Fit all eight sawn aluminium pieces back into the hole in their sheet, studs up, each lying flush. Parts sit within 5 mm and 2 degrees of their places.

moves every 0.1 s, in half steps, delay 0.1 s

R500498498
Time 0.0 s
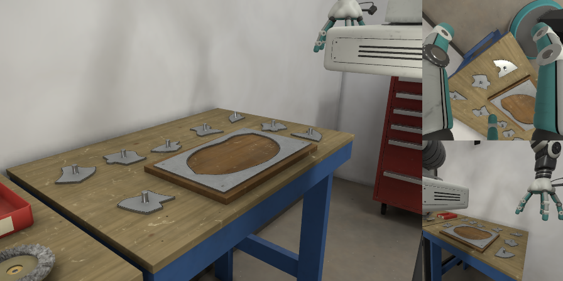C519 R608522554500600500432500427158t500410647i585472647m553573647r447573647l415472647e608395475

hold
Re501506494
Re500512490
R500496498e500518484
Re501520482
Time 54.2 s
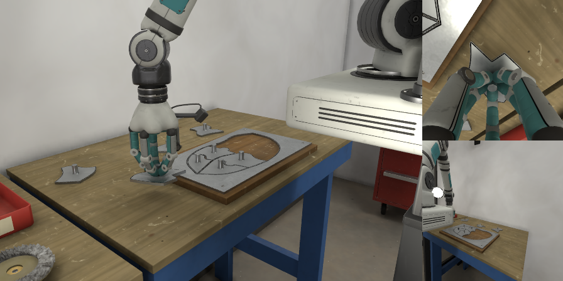C519 R473573430499600500424499435009t500488646i512496646m507510646r492510646l488496647e535428428

R597492583500444498500
R601498584502442500500
R603498584502442500500
R603500584502442500500
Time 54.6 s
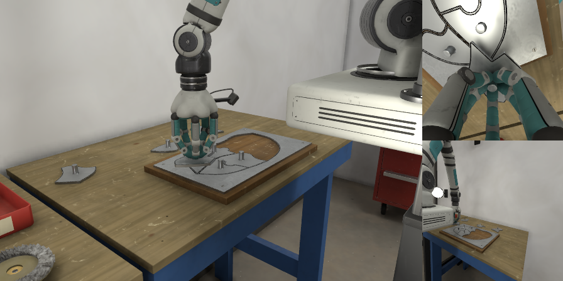C519 R494572448499600500458499409009t500488646i512496646m507510646r492510646l488496647e546422436

R600500586502442500500
R596498589502442498500
R591498591502442498500r506492495l515505491
R587498592502442498500
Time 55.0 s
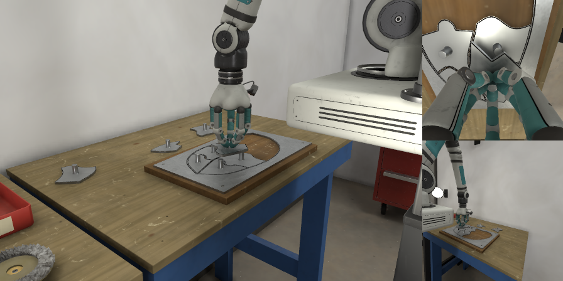C519 R515572467499600500500500400009t500488646i512496646m507510646r492510646l488496647e555419444

R584502587500446498500
R579508565500456498500
R569516537502468500500
R544526517502480500500
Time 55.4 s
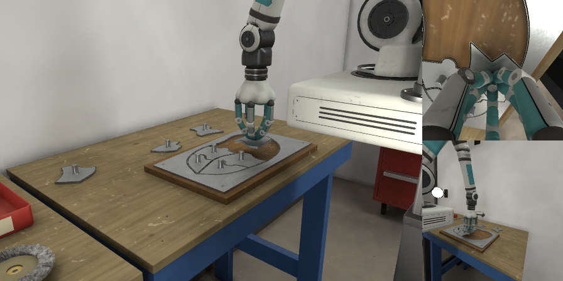C519 R531574481499600499532500405009t500488646i512496646m507510646r492510646l488496647e561419452

R521532507
R506528503
R502518500
R502508498
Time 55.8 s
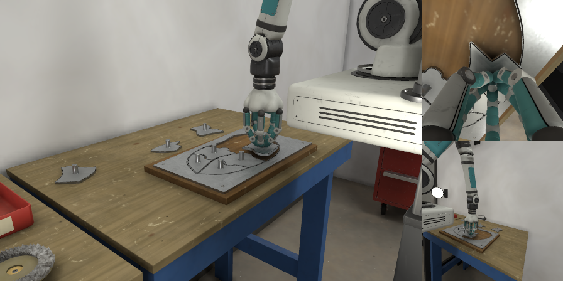C519 R533581482500600500536500407009t500488646i512496646m507510646r492510646l488496647e558422457

hold
hold
R502500500500498500500
R502504500i489505493r506493495l516505490
R502506500
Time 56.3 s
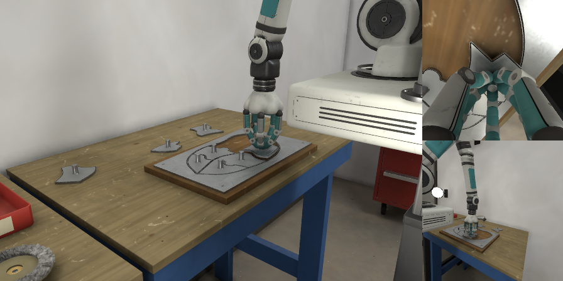C519 R533581482500600500536500407009t500488646i512496646m507510646r492510646l488496647e557423458

R502508500
R502506498
R503504496
R503502496
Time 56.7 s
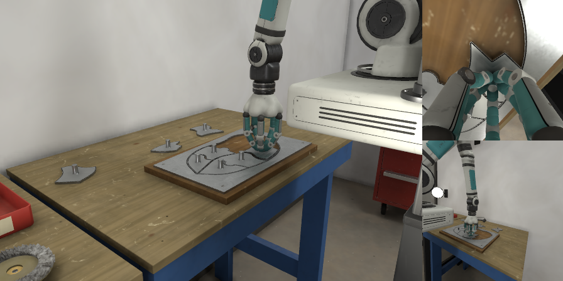C519 R533583482500600500536500407009t500488646i512496646m508510647r492511646l489496647e556424459

R502502498
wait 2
Rt500505497i491503495m494491494r504495496l512504493
R502498498t500502499i497501498m498497498r501498499l504501498
Rt500499500i501500500m500501500r500501500l499500500
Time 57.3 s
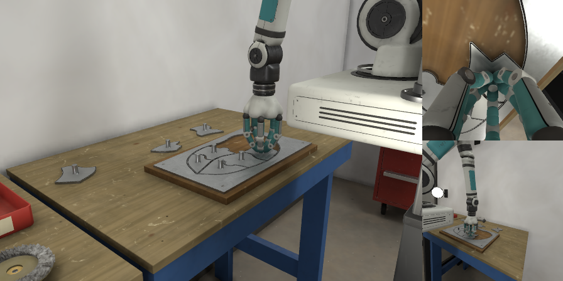C519 R533584481500600500536500407012t500487646i513496647m508511647r492512647l487496647e556424459

hold
R502496500t500499500m500501500r500501500
R502494500t500499500i501500500m500501500r499501500l499500500
R502480500t500497499i503499499m502502499r498502499l497499499
R502466502t500493500i507497499m504505499r496505499l492497499
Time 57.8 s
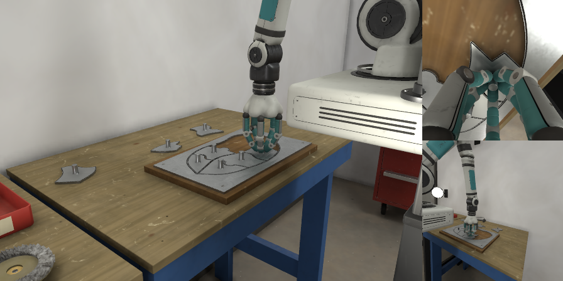C519 R533582482500600500536500407014t500485646i514496647m509513647r491513646l486496647e557423457

R496452514t500490501i509497500m506508500r494508500l490497500
R486446528500502500500t500488501i511496501m507509500r493509501l488496500
R470460552500504500500t500488501i511496501m507510500r493510501l489496500
R458480575500506500500t500492500i509497500l491497500
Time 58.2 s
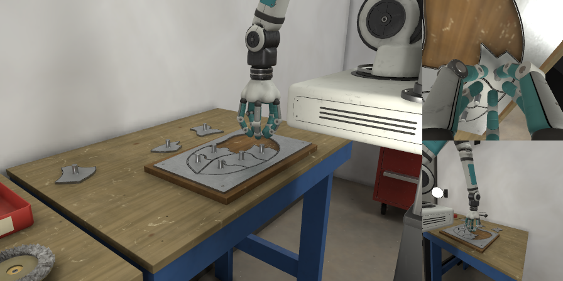C519 R530572488500600500535500406039t500472647i525492647m516522646r484522646l474492646e562419453

R448494593500506500500r497504500
R442496603500506500500
R442498604500508500500r499501500l499500500
R442498603502508500500
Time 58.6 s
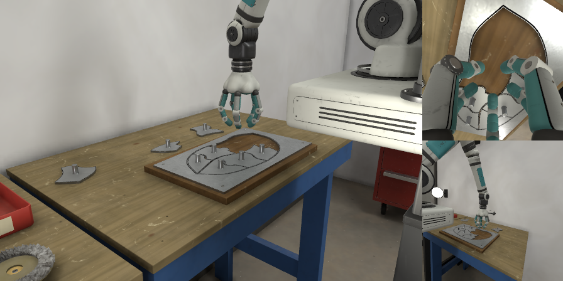C519 R516571512500600499529499404048t500468646i531490646m519526646r481526647l469490647e556426463

R442498603502506500500
R440498602502506502500
R442498603500508502500
R442498601500508500500
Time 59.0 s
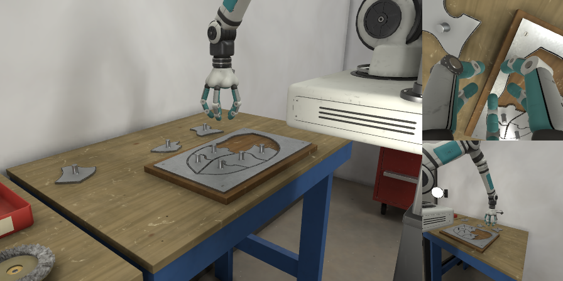C519 R504571532500600499525499403048t500468646i531490646m519526646r481526647l469490647e549437475

R448498593502506500500
R456498578502506502500
R469498556502504502500
R483498534502502500500
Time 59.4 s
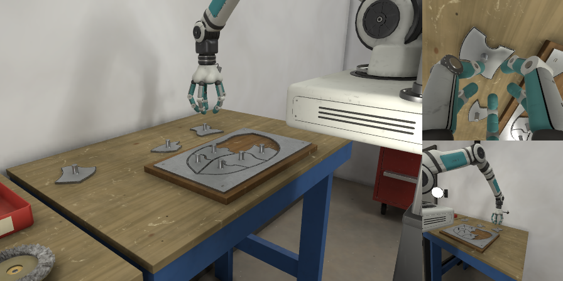C519 R494571549500600499521499402048t500468646i531490646m519526646r481526647l469490647e544449483

R494498515
hold
hold
hold
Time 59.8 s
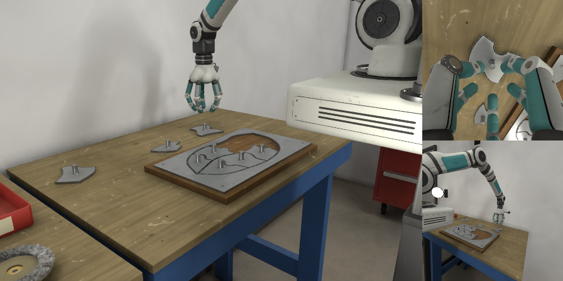C519 R493571551500600500521500402048t500468646i531490646m519526646r481526647l469490647e543450484

hold
R500498498
hold
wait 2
R502516498t500503500i497501500m498498500r502497500l503501500
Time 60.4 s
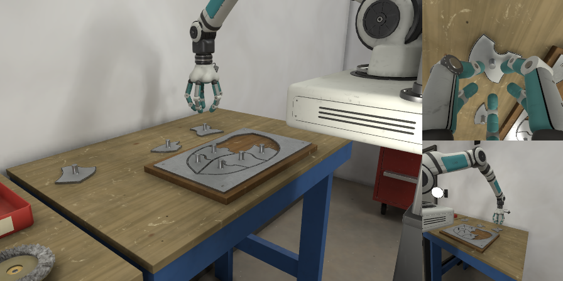C519 R492571551500600500521500402048t500468646i531490646m519526646r481526647l469490647e543450484

R502536498t500505500i496501500m498496500r503496500l505501500
R500550500i496501500m498496500r503496500
R500554500t500505500i496501500m497496500r503496500l505502500
R502550498t500505500i496502500m497497500r503496500l505502500
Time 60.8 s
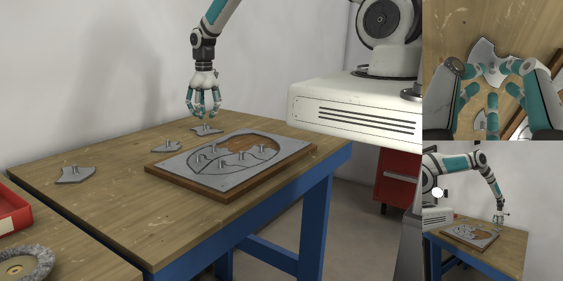C519 R492580551500600500521500402040t500472646i527491646m517523646r484523647l473491647e541456487

R502540498t500505500i496502500m497497500r503496500l505502500
R502526498t500505500i495502500m497496500r503496500l505502500
R502512498t500505500i495501500m497496500r503496500l505502500
R502504498t500505500i495501500m497496500r503496500l505502500
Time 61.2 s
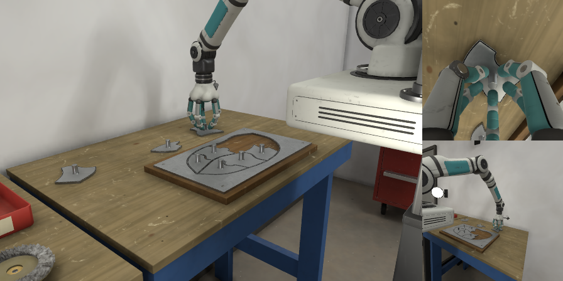C519 R492588551500600500521500402028t500479647i523493647m513519647r487518647l479493647e540459488

Rt500505500i495501500m497496500r503495500l505502500
Rt500505500i495502500m497496500r503495500l506502500
Rt500505500i495502500m497496500r503495500l506501500
Rt500505500i495502500m497496500r504495500l506502500
